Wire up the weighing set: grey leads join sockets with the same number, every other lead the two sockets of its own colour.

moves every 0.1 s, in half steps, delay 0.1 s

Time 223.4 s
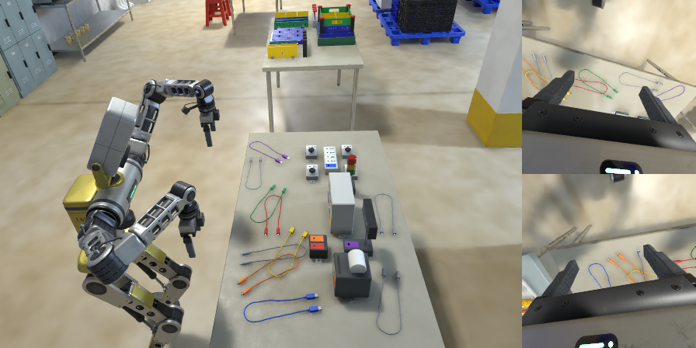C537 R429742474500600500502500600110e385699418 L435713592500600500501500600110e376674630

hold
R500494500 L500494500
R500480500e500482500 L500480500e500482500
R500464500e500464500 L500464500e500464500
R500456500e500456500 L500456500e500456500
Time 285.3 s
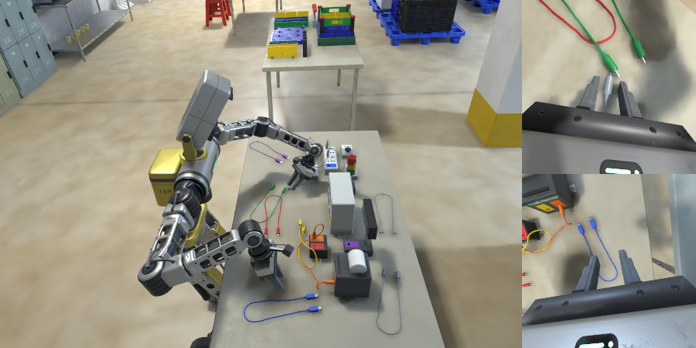C537 R499747434533594497493500400034e413717420 L515801613443579477462500593032e483738653

hold
hold
L500500500500500500468
hold
hold
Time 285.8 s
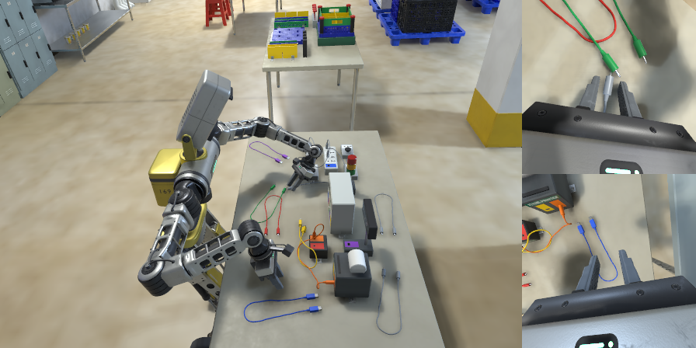C537 R499747434533594497493500400034e413717420 L515802613443579477462500593020e483738653

hold
hold
hold
L502480501
L505460504499500496500
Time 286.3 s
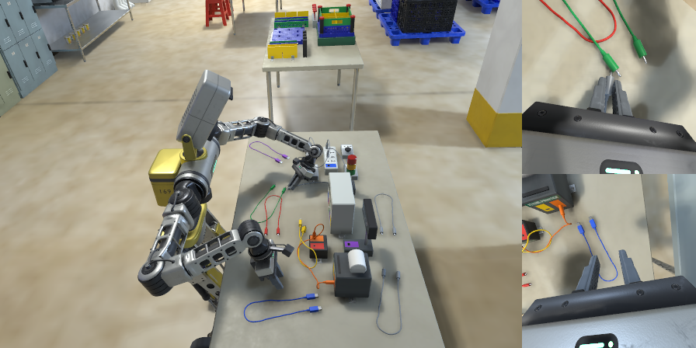C537 R499747434533594497493500400034e413717420 L515801613443579477462500593013e483738653

L512438508498502480500
L517428512497504465500
L523426518497506453500
L526432523497510446500
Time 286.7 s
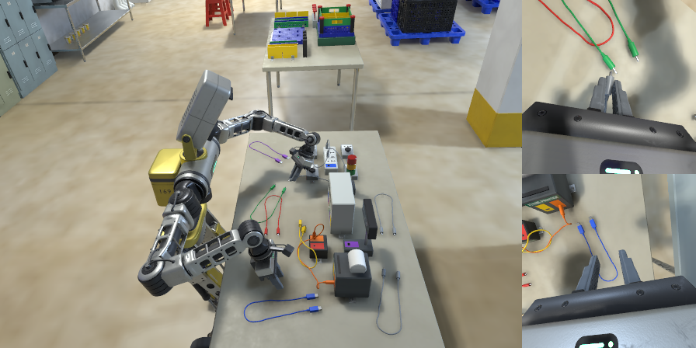C537 R499747434533594497493500400034e413717420 L518788615458588477465508593013e479732659

L528440528498510442500
L531448533501510441500
L535456541502512442500
L539466549506512443500
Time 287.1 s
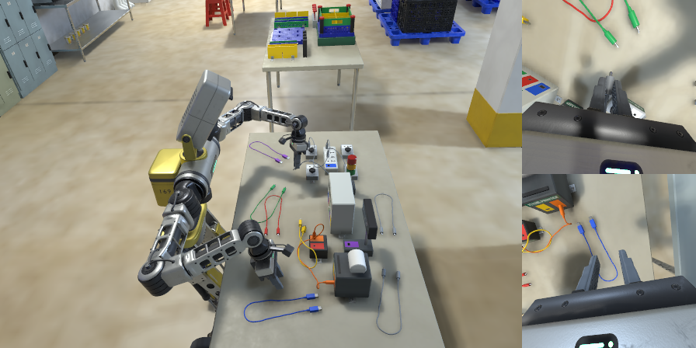C537 R499747434533594497493500400034e413717420 L523777621492597478476520595013e466725670

L541478556509510442500
L542488558511510442500
L541502560513508443500
L541514560515508444500
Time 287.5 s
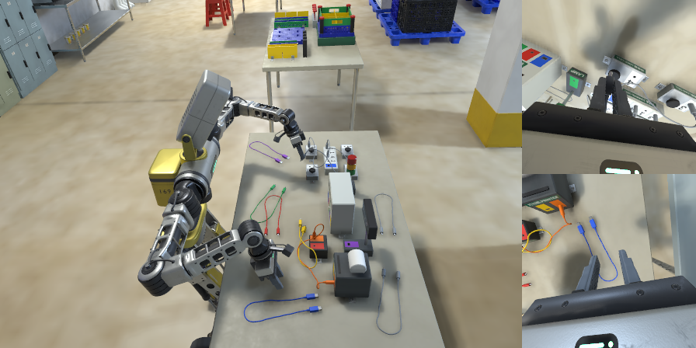C537 R498747434533594497493500400034e413717420 L533771634537592484495519598013e451721676

L537526554516506444500
L532536544517504449500
L522542530513504460500
L513542517510504470500
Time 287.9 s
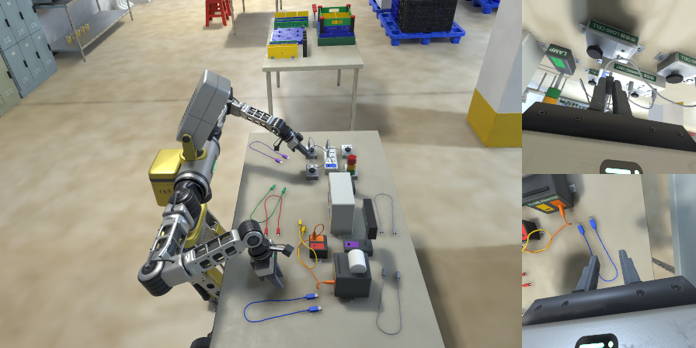C537 R498747434533594497493500400034e413717420 L541778644568573492505507600013e441719679

L508536509509502480500
L503530503506500487500
L501524503503500492500
L500520500501500496500
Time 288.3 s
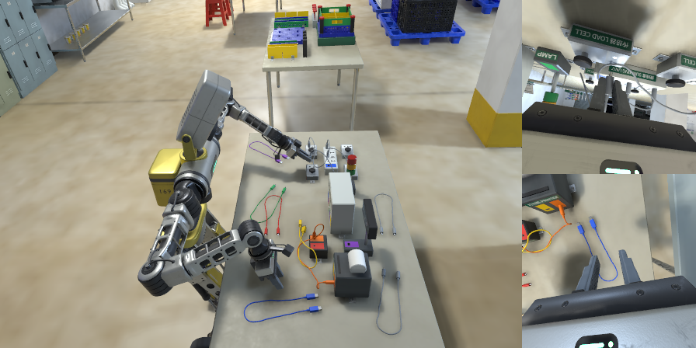C537 R499747434533594497493500400034e413717420 L542785646577563494507500600013e441720679

L500512500
hold
hold
hold
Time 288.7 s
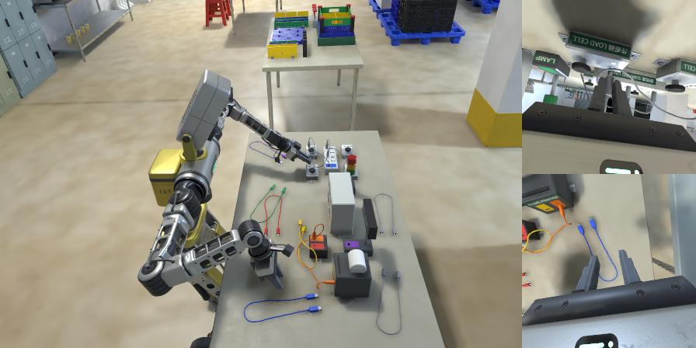C537 R499747434533594497493500400034e413717420 L542787646578562494507500600013e441721679

L502502501
L502506501
L499508502
L499510502
L499510502501500498500
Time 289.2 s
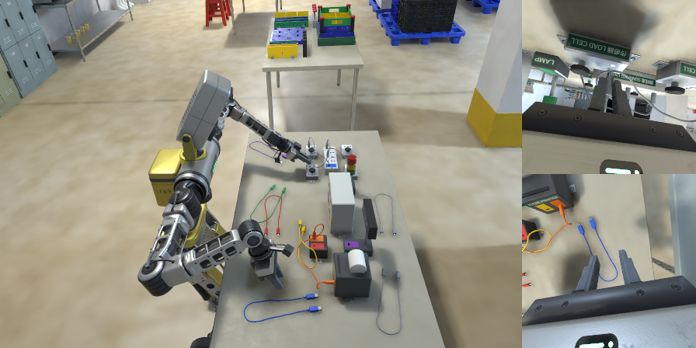C537 R499747434533594497493500400034e413717420 L542788646578562494507500600013e442721679

L500510500
L500508500
L500510500
L500510500
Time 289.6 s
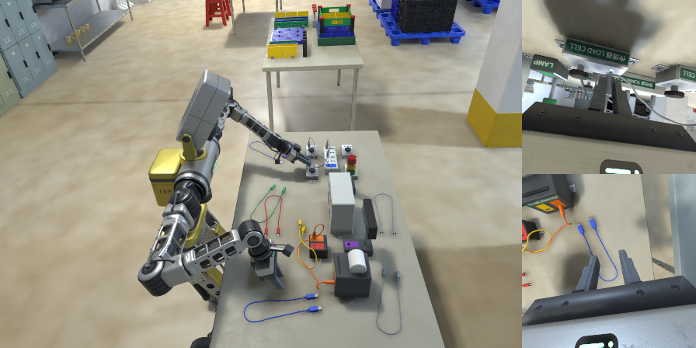C537 R499747434533594497493500400034e413717420 L542790646579562495507500600013e442722678

L500510500
L500512500
L500516500
Re500498500 L497520501e498516499
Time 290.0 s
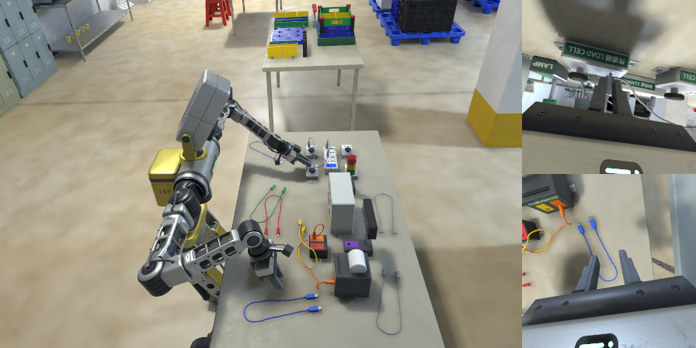C537 R498746434533594497493500400034e413717420 L542791646579561495507500600013e443723678

L498520499e494520498
L497524501e497522497
R504498501500500500500e503504499 L496526501e495520496
L496530501e497524497
